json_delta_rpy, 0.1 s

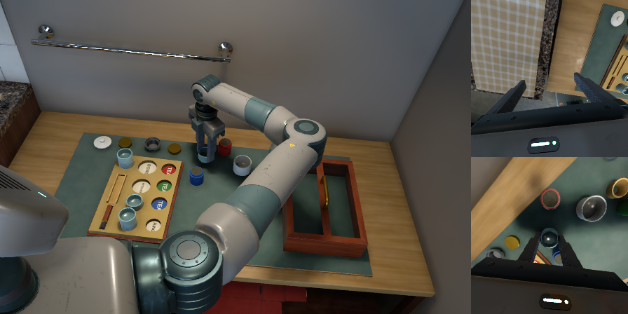R 645 -401 67, 0 0 -100, -92 -38 0, 47. L 648 274 280, 0 0 -100, 0 -100 0, 128. Base. Camera -227 -185 1015, 64 -24 -73, -27 -96 8

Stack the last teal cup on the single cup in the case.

{"right": {"position": {"x": -5.7, "y": 10.5, "z": 10.3}, "grip": 0.29}}
